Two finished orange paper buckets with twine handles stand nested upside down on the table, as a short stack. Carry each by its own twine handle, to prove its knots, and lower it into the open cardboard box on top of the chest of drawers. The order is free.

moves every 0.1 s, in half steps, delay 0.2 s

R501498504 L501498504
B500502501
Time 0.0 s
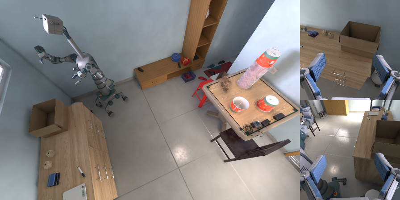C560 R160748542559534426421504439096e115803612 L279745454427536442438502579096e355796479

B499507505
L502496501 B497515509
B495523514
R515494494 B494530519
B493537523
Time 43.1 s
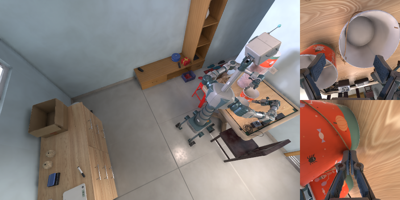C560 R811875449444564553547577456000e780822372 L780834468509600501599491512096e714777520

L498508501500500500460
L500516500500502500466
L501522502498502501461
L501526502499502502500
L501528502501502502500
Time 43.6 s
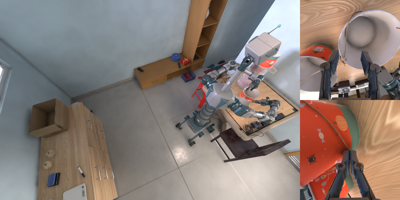C560 R811875449444564553547577456000e780822372 L781839469508600500599492511031e714779520

L500524500500502500500
L500516500500502500500
L498508501
L498502501
hold
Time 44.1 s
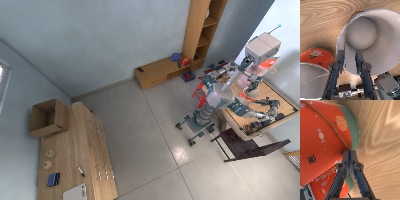C560 R811875449444564553547577456000e780822372 L782844468507600501599493509024e715783519

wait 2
L494498502
L492502500
L492504500
L496506501
L498506501
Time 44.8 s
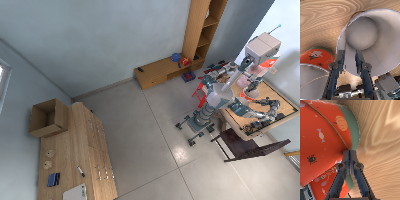C560 R811875449444564553547577456000e780822372 L781845468507600501599493509024e715783520

L496506501
L496506501
L496506501
L498506501
L496496501
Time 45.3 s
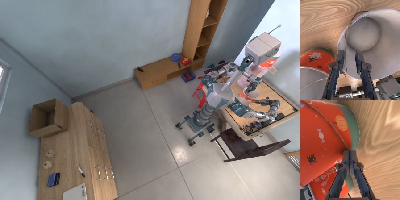C560 R811875449444564553547577456000e780822372 L781848469507600501599493509024e715784520

hold
hold
hold
hold
hold
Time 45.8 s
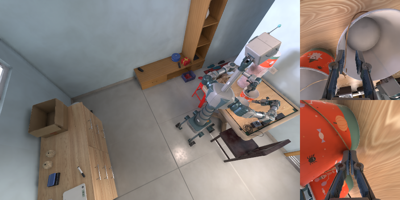C560 R811875449444564553547577456000e780822372 L781848469507600501599493509024e715784520

hold
L498498501
L500498500
L500500500
L500502500
L498504501
L496506501
L496506501
L498506501
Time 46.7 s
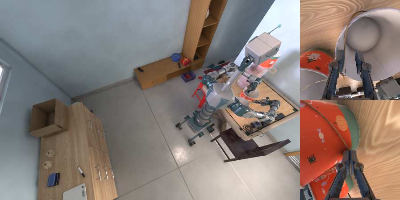C560 R811875449444564553547577456000e780822372 L782849469507600501599493509024e716785519

L498504501
hold
hold
hold
L496496501
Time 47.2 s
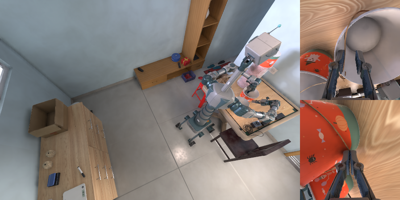C560 R811875449444564553547577456000e780822372 L782851469507600501599493509024e716786519

L494496502
L494498500
L494500500
L496502501
L496504501
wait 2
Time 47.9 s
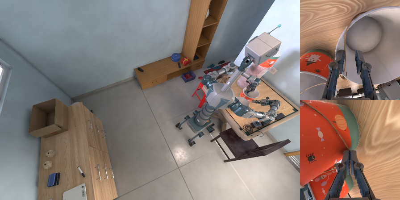C560 R811875449444564553547577456000e780822372 L781851469507600501599493509024e716786520

hold
hold
hold
hold
hold
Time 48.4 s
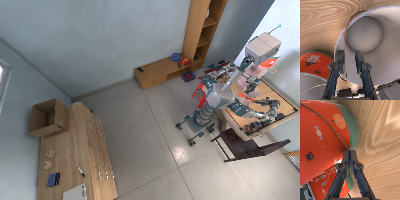C560 R811875449444564553547577456000e780822372 L781852468507600501599493509024e716787520

hold
hold
hold
hold
hold
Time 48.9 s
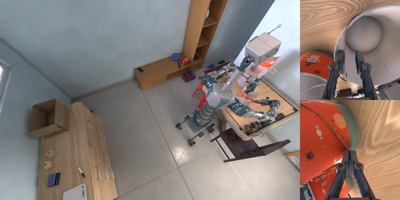C560 R811875449444564553547577456000e780822372 L781852468507600501599493509024e716787520

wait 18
L502500501499502498493
L511502503500506494489
L520506505501510489500
L528506505501512487500
L538506504501516487500
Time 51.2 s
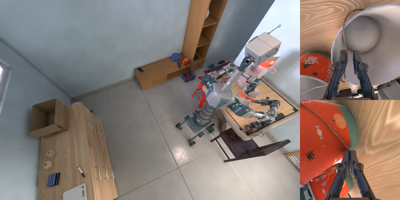C560 R811875449444564553547577456000e780822372 L784853469511599501599489505013e716787519

L544504503499520490500
L546502502499524490500
L548500501499524490500
L546498500500524494500
L543498497501524496500
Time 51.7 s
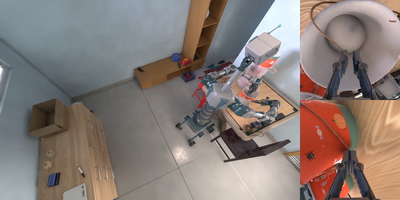C560 R811875449444564552547577456000e780822372 L798855469519598496597480485013e718791515

L540496495501524498500
L538494494499524498500
L528496495499518498500
L518496497501512498500
hold
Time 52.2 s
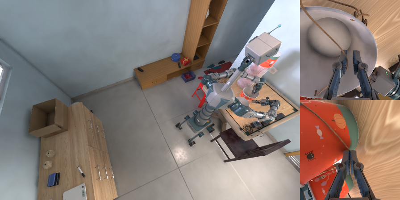C560 R811875449444564552547577456000e780822372 L808855468519598493592480466013e722794503

L498496499499502498500
L496496501
hold
hold
hold
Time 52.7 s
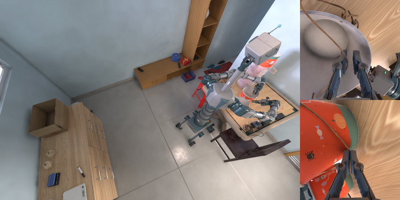C560 R811875449444564553547577456000e780822372 L809855468519598492591479464013e723794501

hold
L496494499498502494500
L496490499495504489500
L493486498491506482500
L495482495489508474500
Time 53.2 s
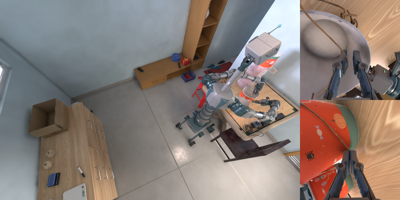C560 R811875449444564553547577456000e780822372 L809854467523597490590475463013e722794505

L494480493485510469500
L494478491483512467500
L495474489483514467500
L499470488483514467500
L503464487481514468500
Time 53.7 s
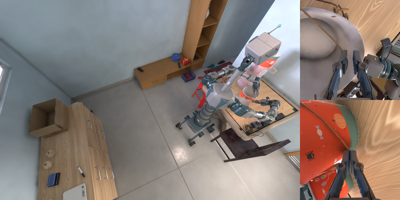C560 R811875449444564553547577456000e780822372 L809849465549583473573444460013e715795522

L502462485481514470500
L502462485482514472500
L502460483482514472500
L502456485483514476500
L498456484484514479500
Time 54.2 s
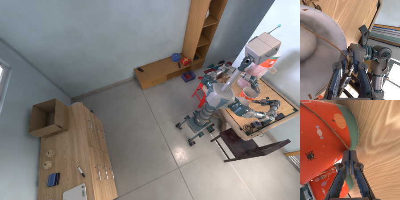C560 R811875449444564553547577456000e780822372 L810840461563564456552423463013e709801531

L497456482487516483500
L495460483490514484500
L494466487491510490500
L495478491494506493500
L497488497
